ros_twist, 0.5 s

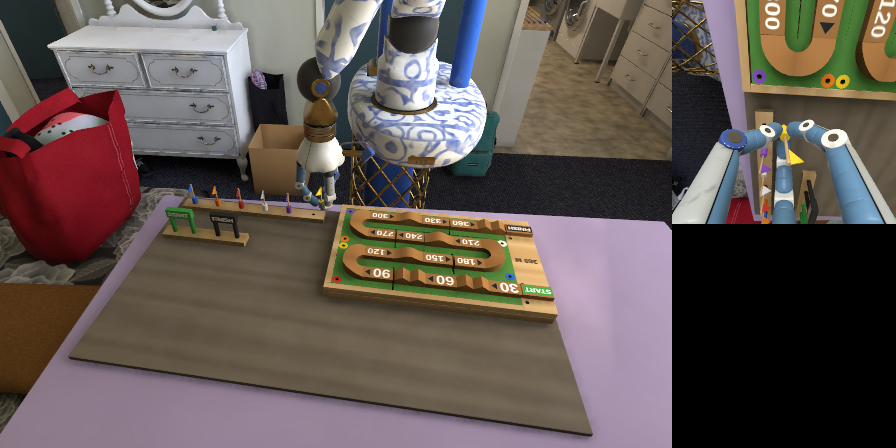R 347 -174 88, 1 0 -100, 86 -51 0, 7, tips 0 -11 146, 11 6 146, -10 6 146. Base. Camera 1018 -97 594, -76 -5 -65, -7 100 0

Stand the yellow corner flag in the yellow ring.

twist: {linear: {x: 0.097, y: 0.064, z: 0.001}, angular: {x: 0.01, y: 0.02, z: -1.37}}
gripper: {position: 0.000}
thumb: {thumb_x: 0.000, thumb_y: 0.000, thumb_z: 0.000}
index: {index_x: 0.000, index_y: 0.000, index_z: 0.000}
middle: {middle_x: 0.000, middle_y: 0.000, middle_z: 0.000}
cmd_vel: {linear: {x: 0.000, y: 0.000}, angular: {z: 0.000}}
